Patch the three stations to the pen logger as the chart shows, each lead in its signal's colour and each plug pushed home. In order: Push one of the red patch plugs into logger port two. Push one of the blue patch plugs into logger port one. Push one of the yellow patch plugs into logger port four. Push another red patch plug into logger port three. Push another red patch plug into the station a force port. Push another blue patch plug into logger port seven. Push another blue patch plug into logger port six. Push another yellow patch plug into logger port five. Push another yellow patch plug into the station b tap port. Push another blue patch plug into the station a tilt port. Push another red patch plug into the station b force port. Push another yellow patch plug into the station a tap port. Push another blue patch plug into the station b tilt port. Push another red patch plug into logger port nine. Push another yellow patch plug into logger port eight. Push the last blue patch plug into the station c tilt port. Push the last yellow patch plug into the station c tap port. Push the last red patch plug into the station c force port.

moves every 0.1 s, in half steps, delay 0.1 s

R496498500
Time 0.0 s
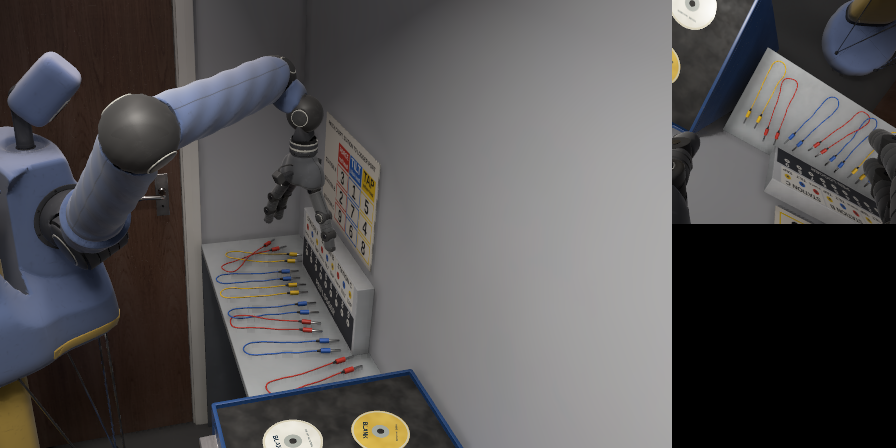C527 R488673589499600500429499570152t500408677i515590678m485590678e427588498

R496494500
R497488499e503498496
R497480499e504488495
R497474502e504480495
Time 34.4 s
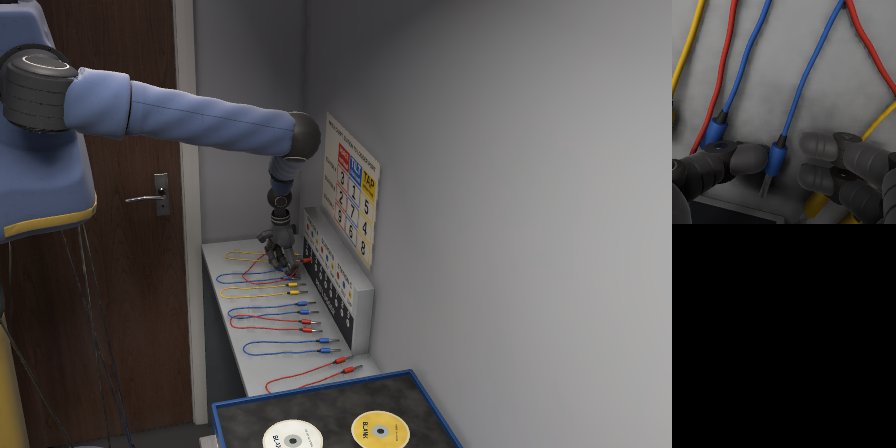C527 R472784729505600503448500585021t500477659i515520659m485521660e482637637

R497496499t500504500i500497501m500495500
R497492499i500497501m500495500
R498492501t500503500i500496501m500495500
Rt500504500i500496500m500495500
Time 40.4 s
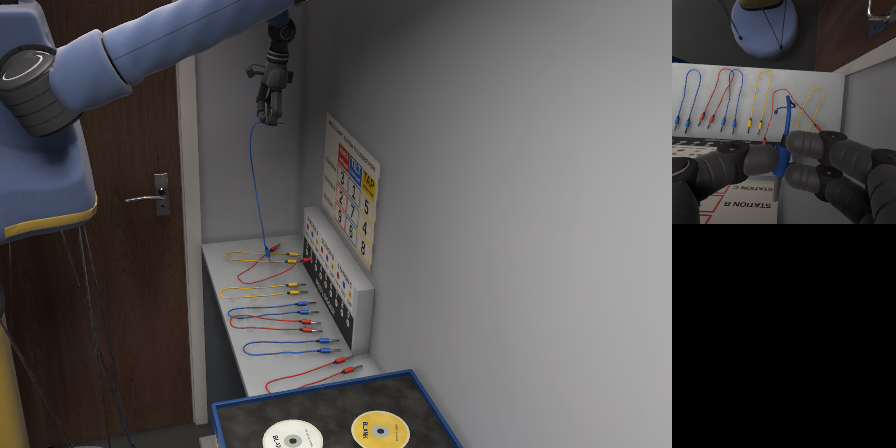C527 R459657720487599496469500595005t500484659i515511660m485512661e480542617

hold
hold
hold
hold
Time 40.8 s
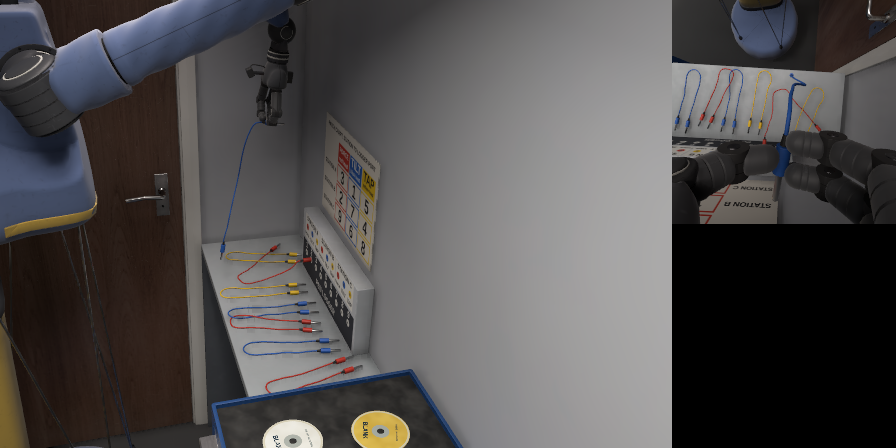C527 R459657720487599496469500595005t500484659i515511660m485512661e480542617

hold
hold
hold
hold
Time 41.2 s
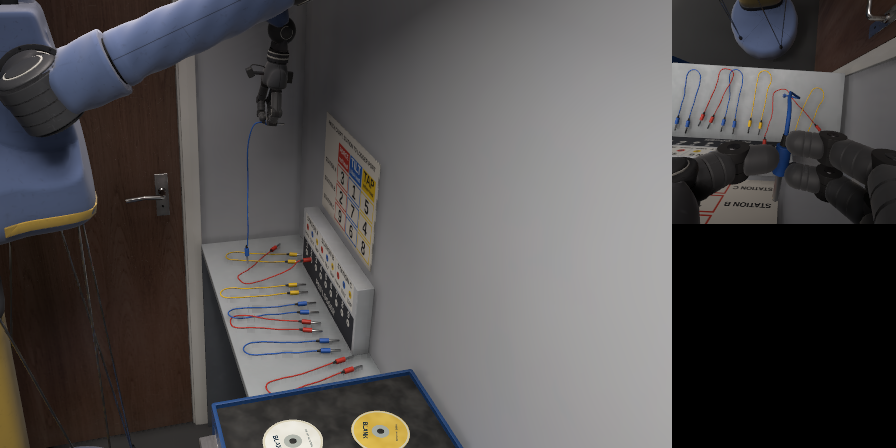C527 R459657720487599496469500595005t500484659i515511660m485512661e480542617

hold
hold
hold
hold
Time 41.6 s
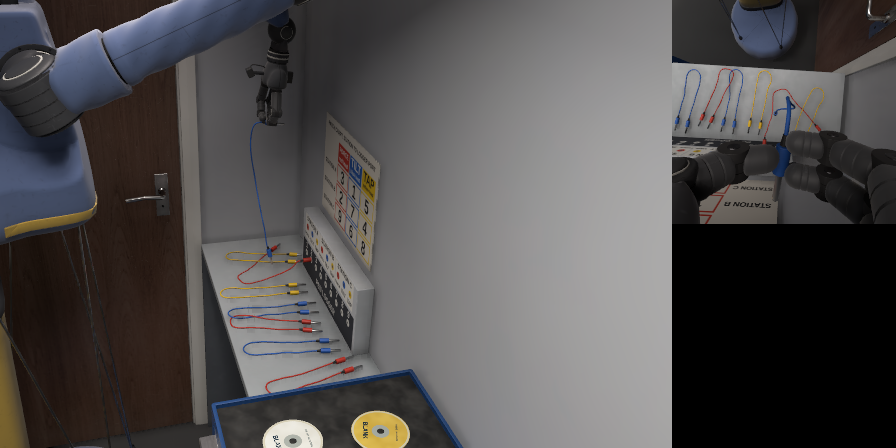C527 R459657720487599496469500595005t500484659i515511660m485512661e480542617

hold
hold
hold
hold
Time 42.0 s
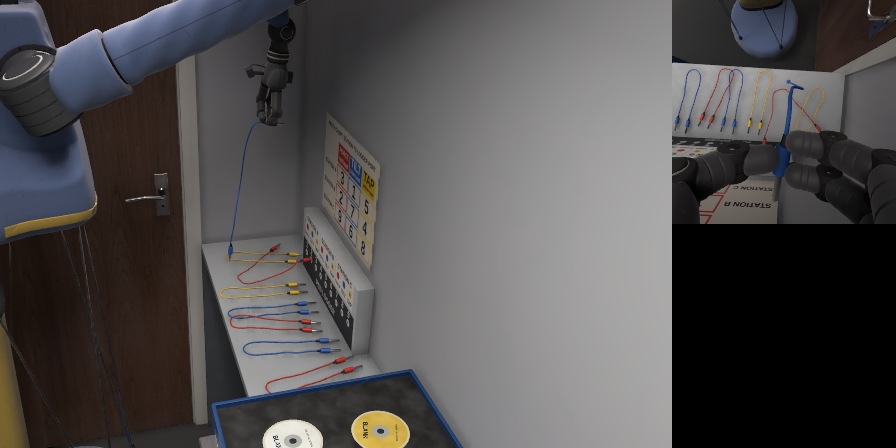C527 R459657720487599496469500595005t500484659i515511660m485512661e480542617

hold
hold
hold
hold
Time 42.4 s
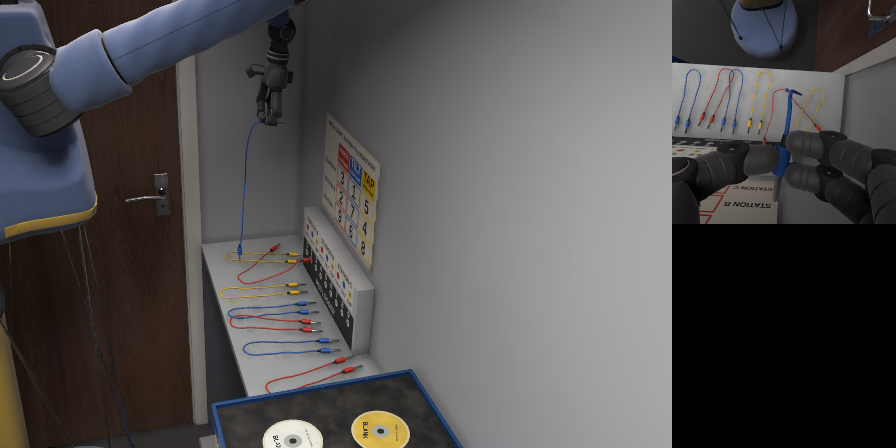C527 R459657720487599496469500595005t500484659i515511660m485512661e480542617

hold
hold
hold
hold
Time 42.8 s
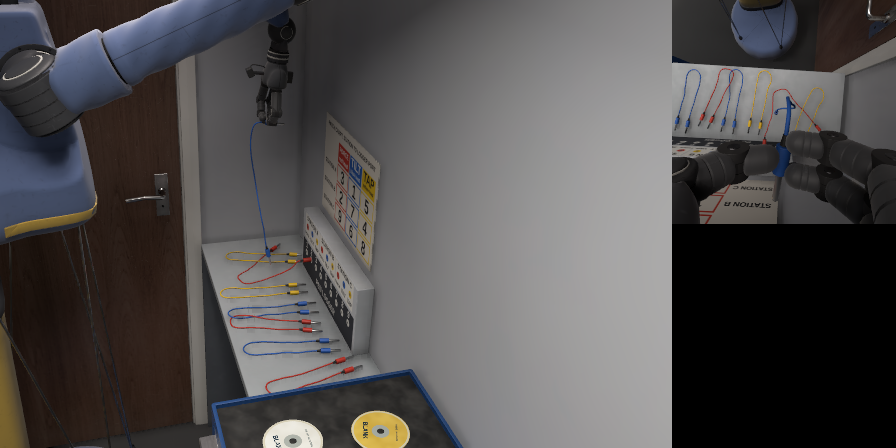C527 R459657720487599496469500595005t500484659i515511660m485512661e480542617

hold
hold
hold
hold
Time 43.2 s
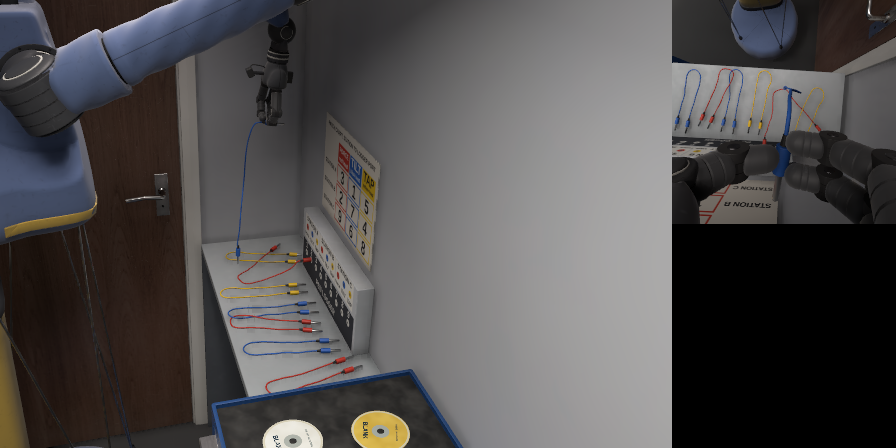C527 R459657720487599496469500595005t500484659i515511660m485512661e480542617

hold
hold
hold
hold
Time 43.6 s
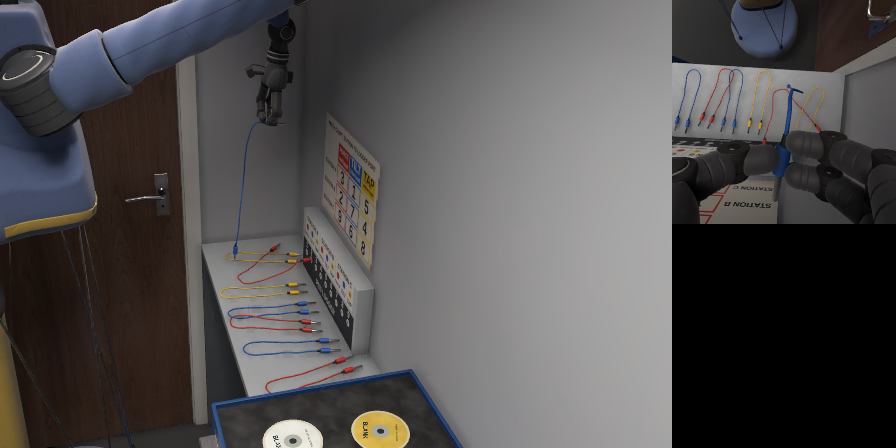C527 R459657720487599496469500595005t500484659i515511660m485512661e480542617

hold
hold
hold
hold
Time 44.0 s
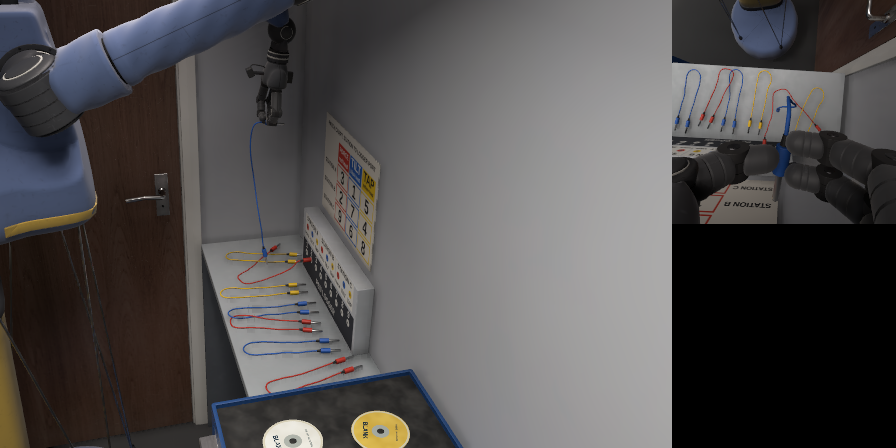C527 R459657720487599496469500595005t500484659i515511660m485512661e480542617

hold
hold
hold
hold
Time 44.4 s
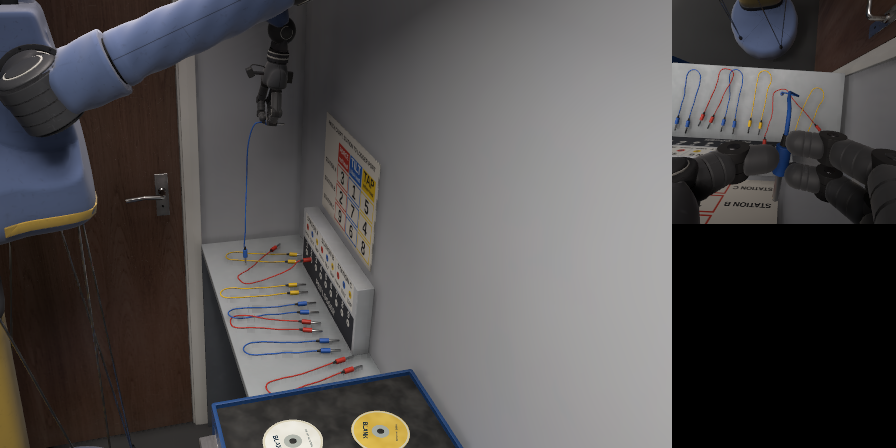C527 R459657720487599496469500595005t500484659i515511660m485512661e480542617

hold
hold
hold
hold
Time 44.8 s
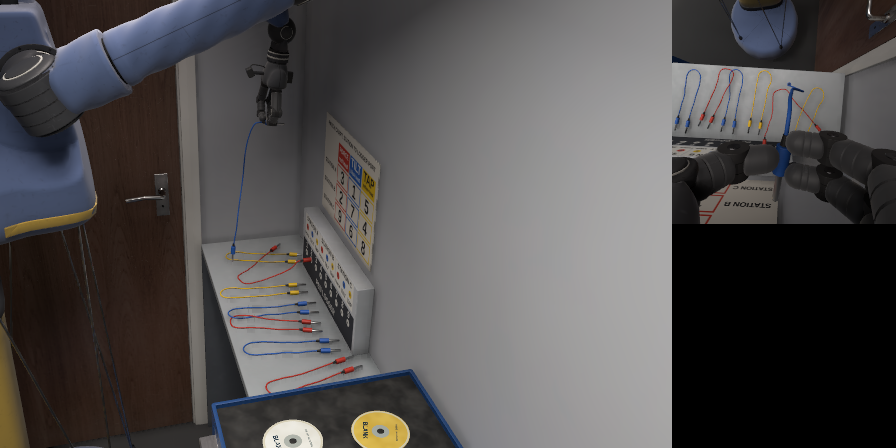C527 R459657720487599496469500595005t500484659i515511660m485512661e480542617

hold
hold
hold
hold
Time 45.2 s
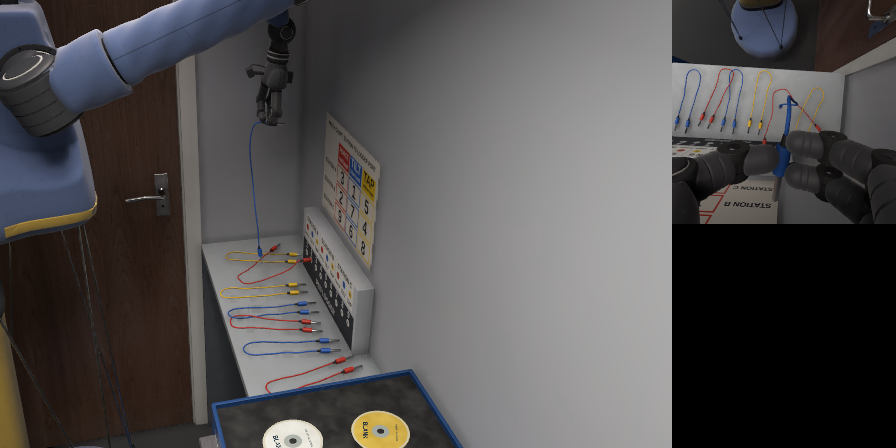C527 R459657720487599496469500595005t500484659i515511660m485512661e480542617

hold
hold
hold
hold
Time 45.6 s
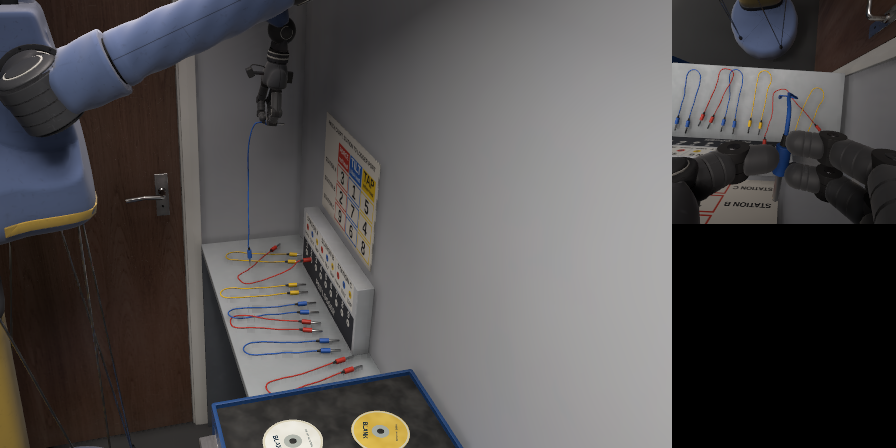C527 R459657720487599496469500595005t500484659i515511660m485512661e480542617

hold
hold
hold
hold
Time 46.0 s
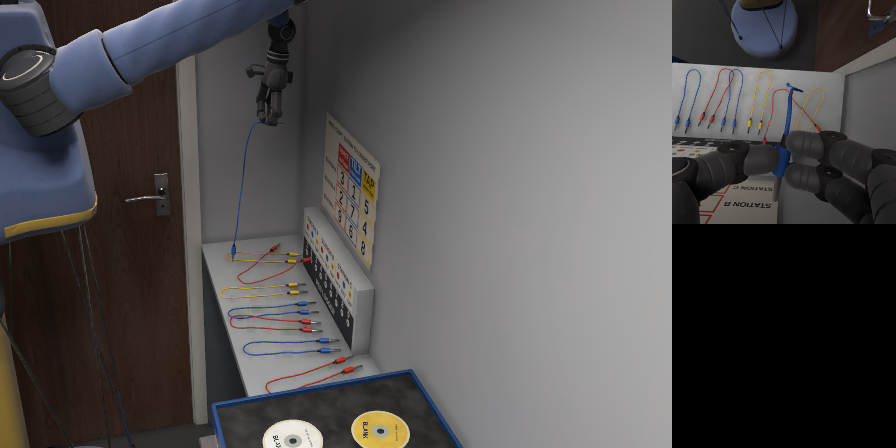C527 R459657720487599496469500595005t500484659i515511660m485512661e480542617

hold
hold
hold
hold
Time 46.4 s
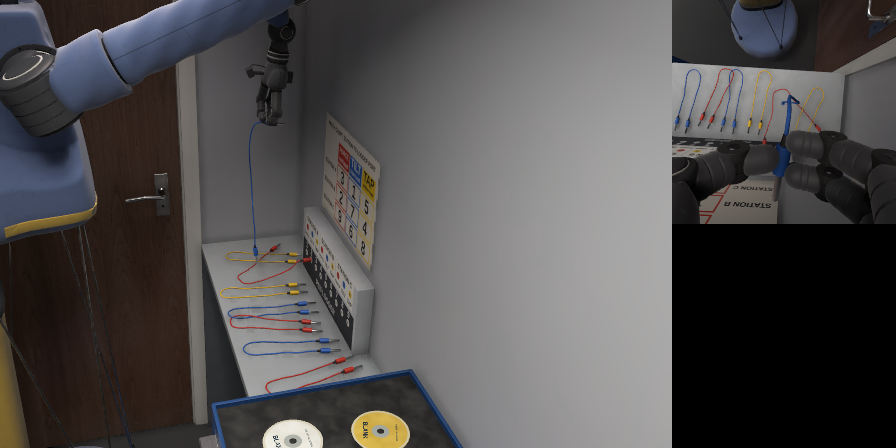C527 R459657720487599496469500595005t500484659i515511660m485512661e480542617

hold
hold
hold
hold
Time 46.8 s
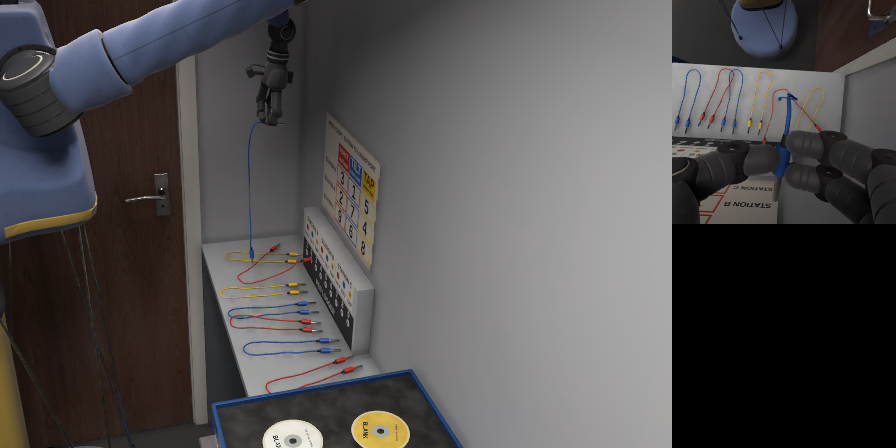C527 R459657720487599496469500595005t500484659i515511660m485512661e480542617

hold
hold
hold
hold
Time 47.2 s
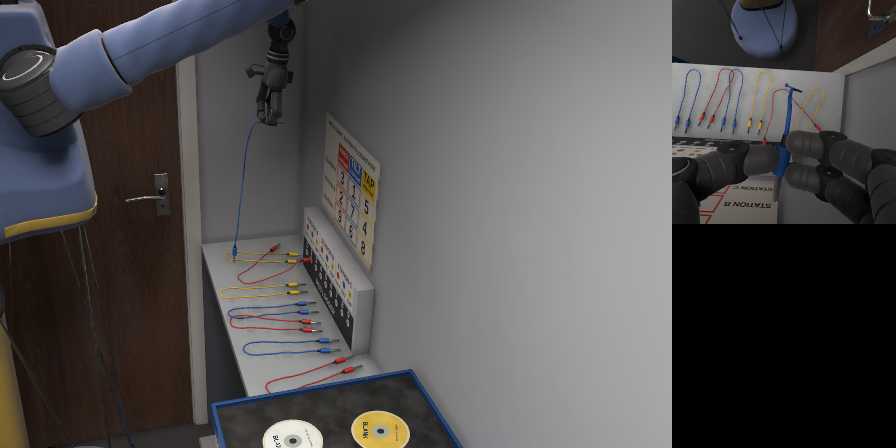C527 R459657720487599496469500595005t500484659i515511660m485512661e480542617

Ri500494496
hold
hold
hold
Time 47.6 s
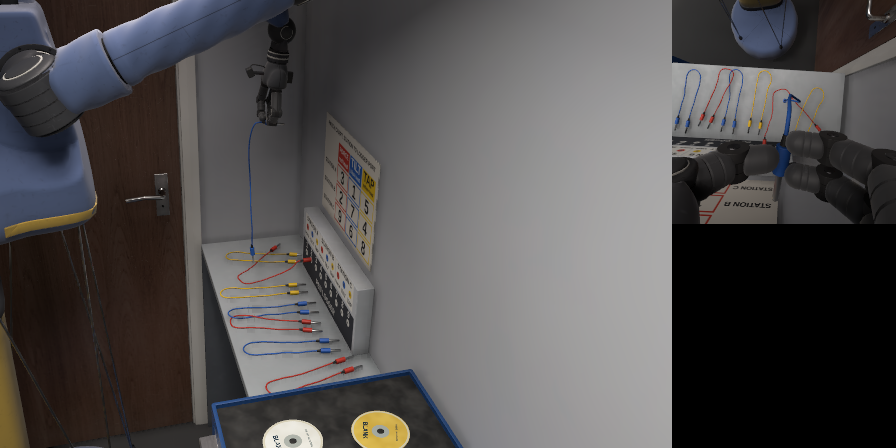C527 R459657720487599496469500595005t500484659i515511660m485512661e480542617

hold
hold
hold
hold
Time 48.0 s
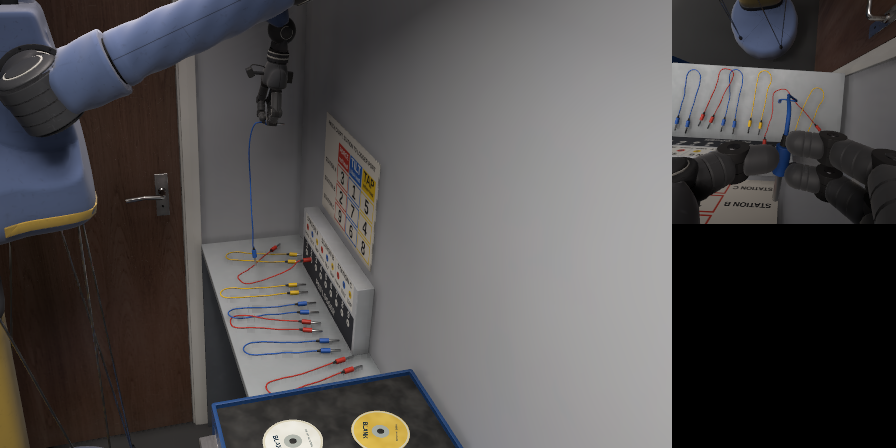C527 R459657720487599496469500595005t500484659i515511660m485512661e480542617

hold
hold
hold
hold
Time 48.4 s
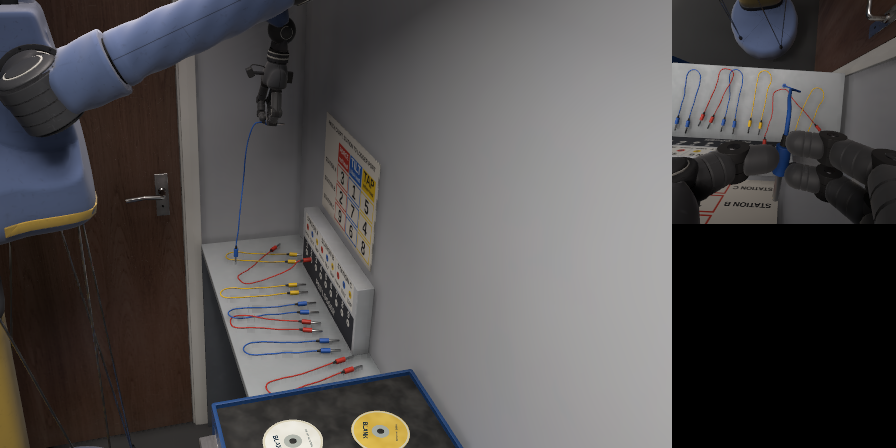C527 R459657720487599496469500595005t500484659i515511660m485512661e480542617

hold
hold
hold
hold
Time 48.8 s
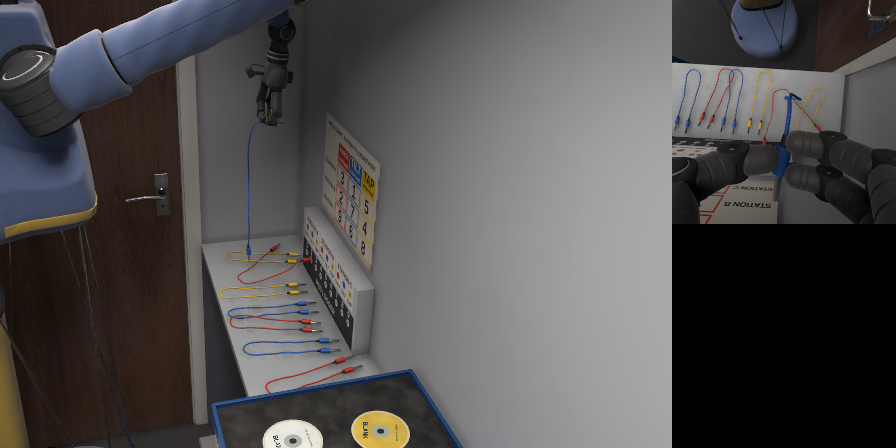C527 R459657720487599496469500595005t500484659i515511660m485512661e480542617

hold
hold
hold
hold
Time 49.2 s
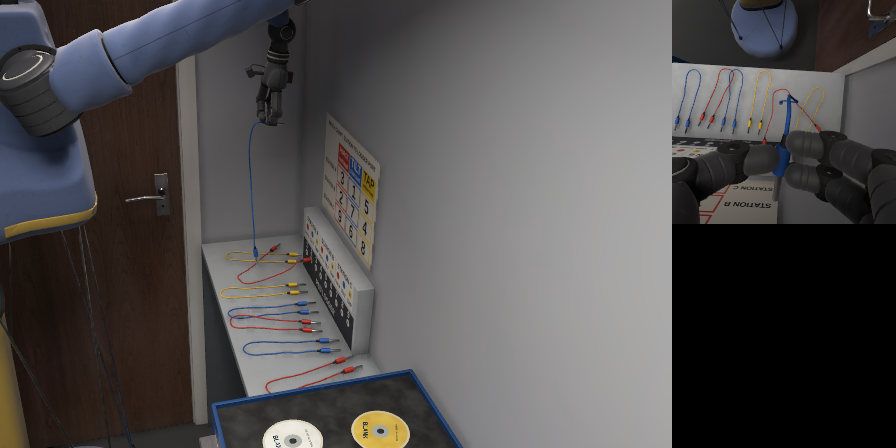C527 R459657720487599496469500595005t500484659i515511660m485512661e480542617

hold
hold
hold
hold
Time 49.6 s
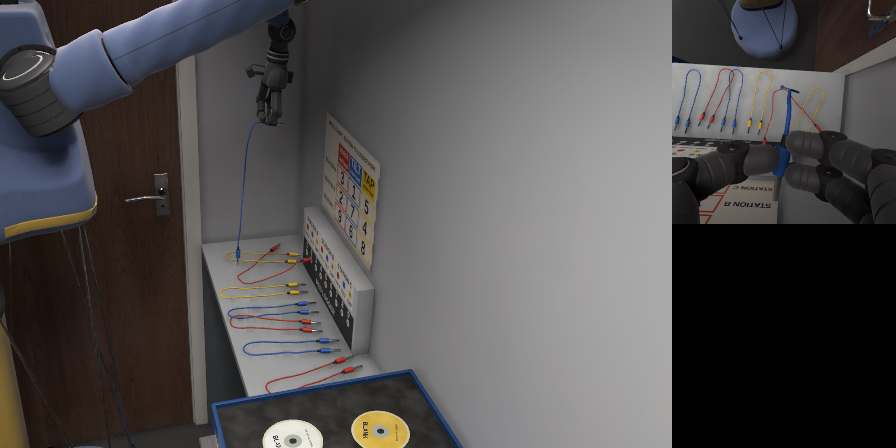C527 R459657720487599496469500595005t500484659i515511660m485512661e480542617

hold
hold
hold
hold
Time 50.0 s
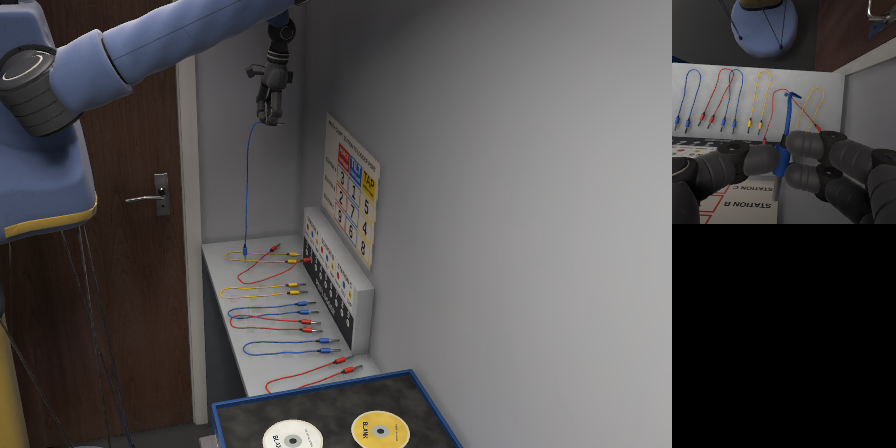C527 R459657720487599496469500595005t500484659i515511660m485512661e480542617

hold
hold
hold
hold
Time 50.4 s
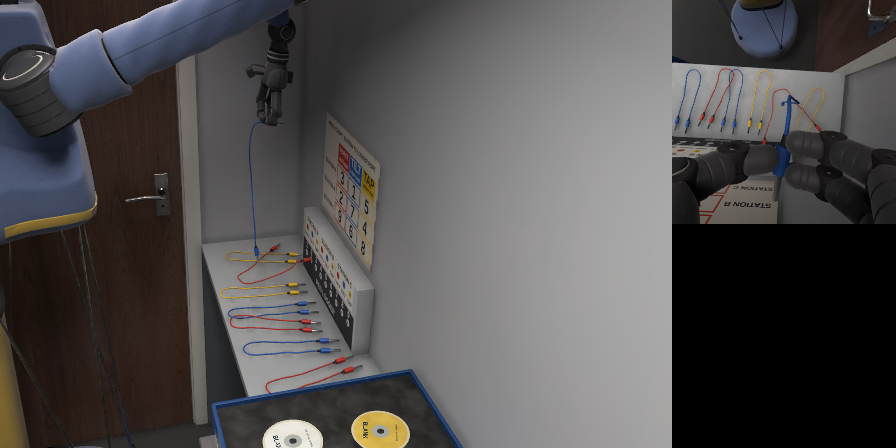C527 R459657720487599496469500595005t500484659i515511660m485512661e480542617

hold
hold
hold
hold
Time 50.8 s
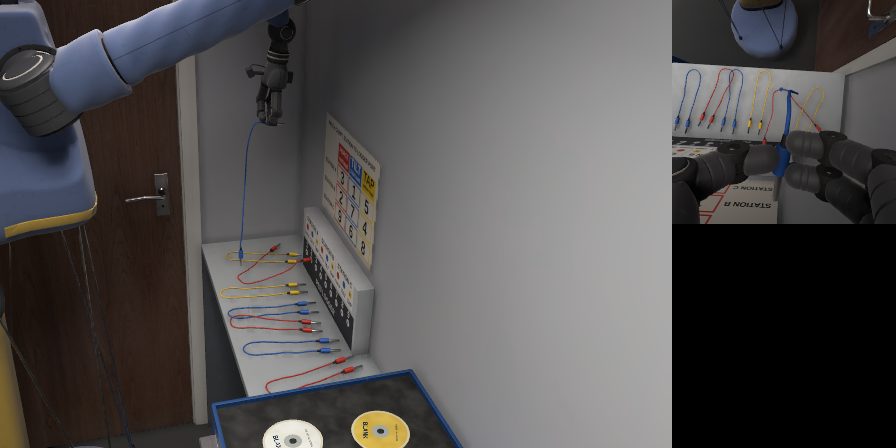C527 R459657720487599496469500595005t500484659i515511660m485512661e480542617

hold
hold
hold
hold
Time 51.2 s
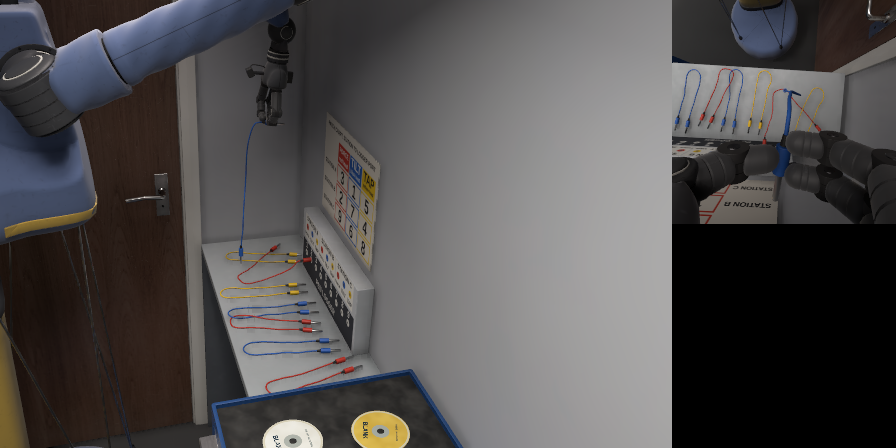C527 R459657720487599496469500595005t500484659i515511660m485512661e480542617

hold
hold
hold
hold
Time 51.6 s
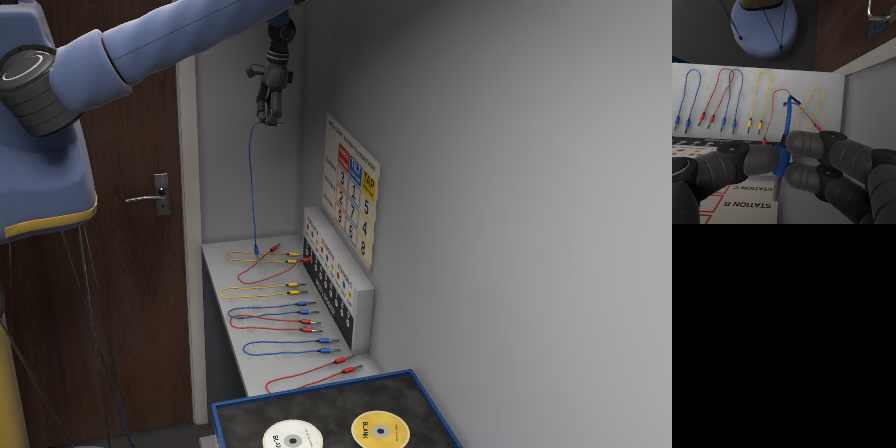C527 R459657720487599496469500595005t500484659i515511660m485512661e480542617

hold
hold
hold
hold
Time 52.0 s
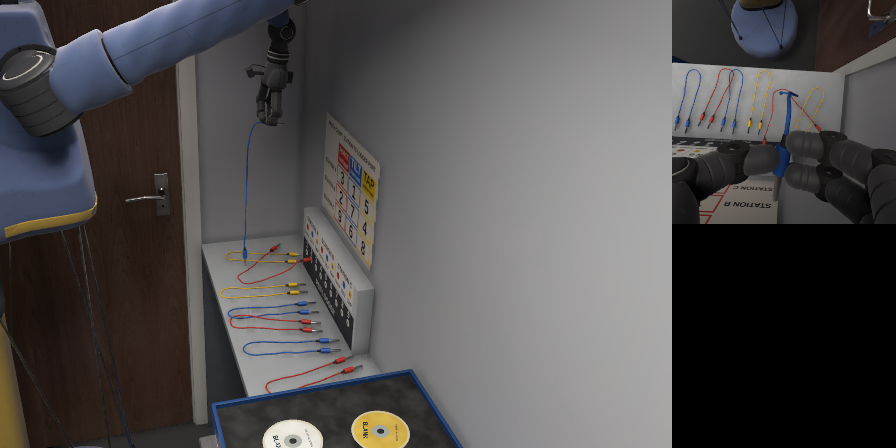C527 R459657720487599496469500595005t500484659i515511660m485512661e480542617

hold
hold
hold
hold
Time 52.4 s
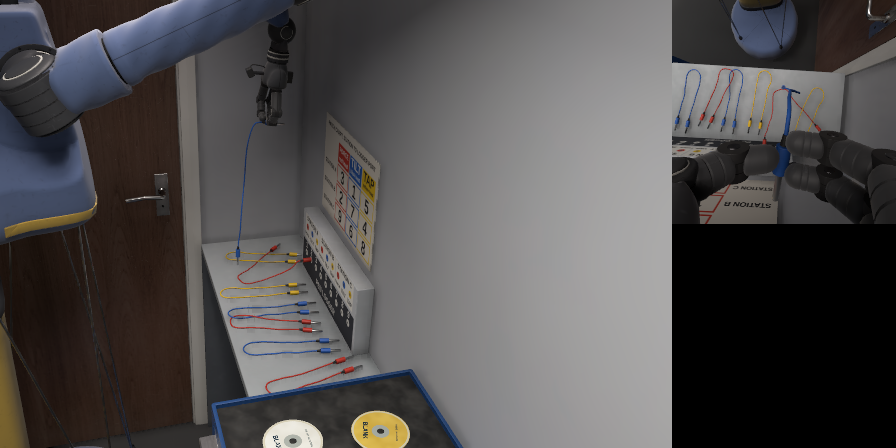C527 R459657720487599496469500595005t500484659i515511660m485512661e480542617

hold
hold
hold
hold
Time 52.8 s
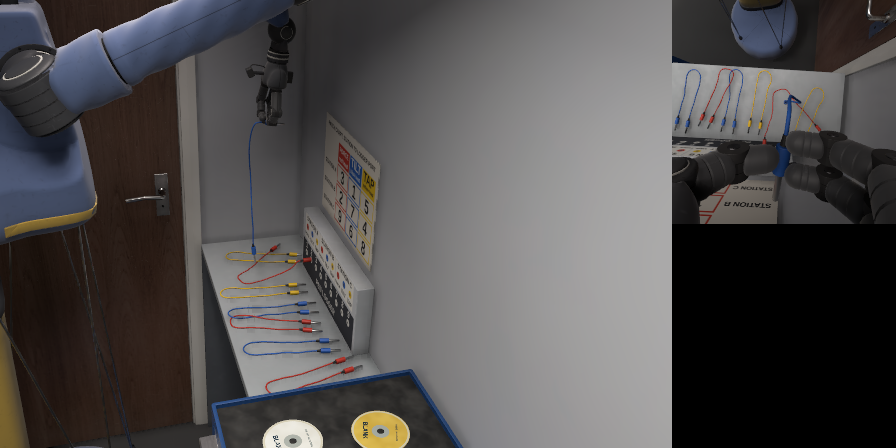C527 R459657720487599496469500595005t500484659i515511660m485512661e480542617

hold
hold
hold
hold
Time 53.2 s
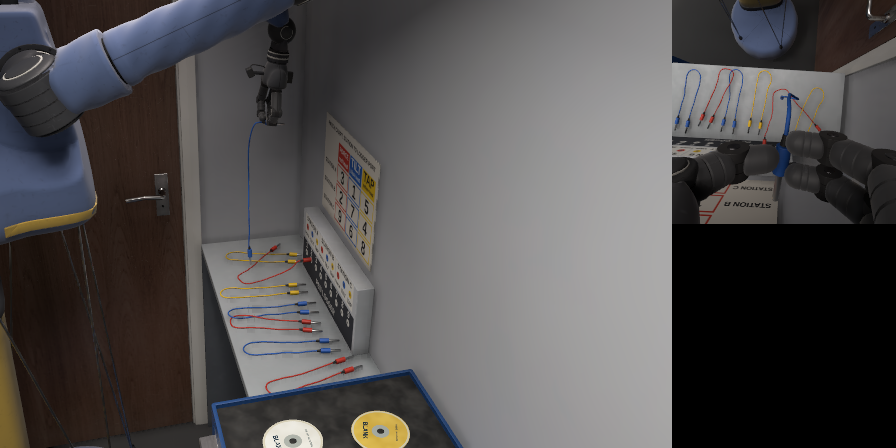C527 R459657720487599496469500595005t500484659i515511660m485512661e480542617

hold
hold
hold
hold
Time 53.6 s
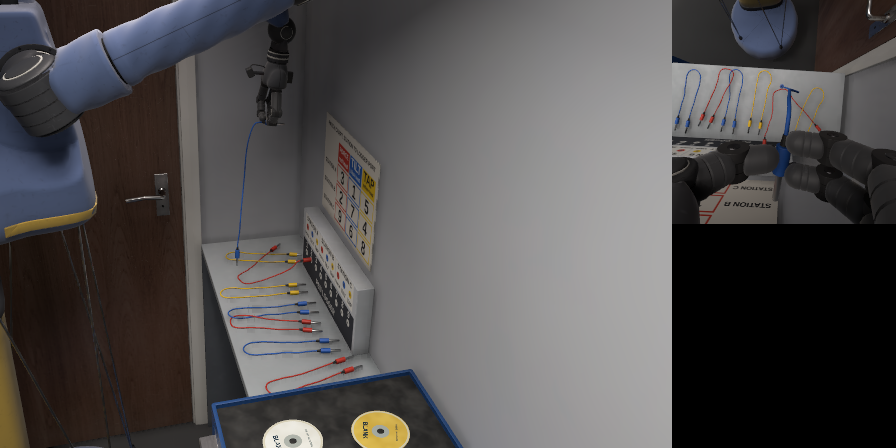C527 R459657720487599496469500595005t500484659i515511660m485512661e480542617

hold
hold
hold
hold
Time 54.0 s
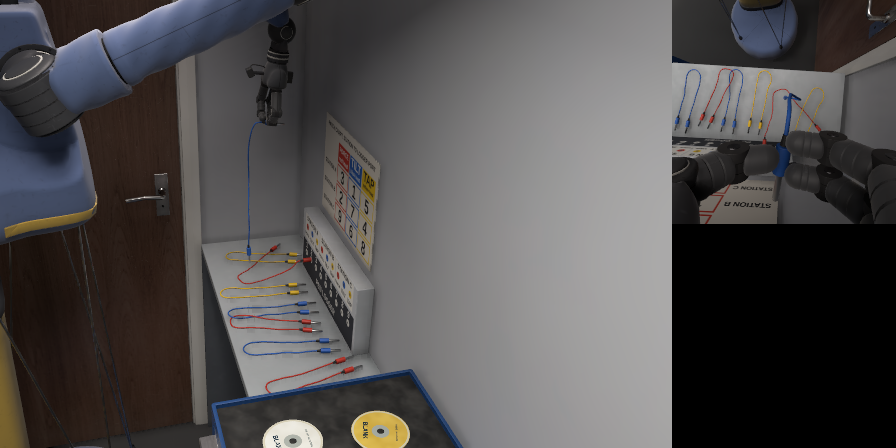C527 R459657720487599496469500595005t500484659i515511660m485512661e480542617

hold
hold
hold
hold
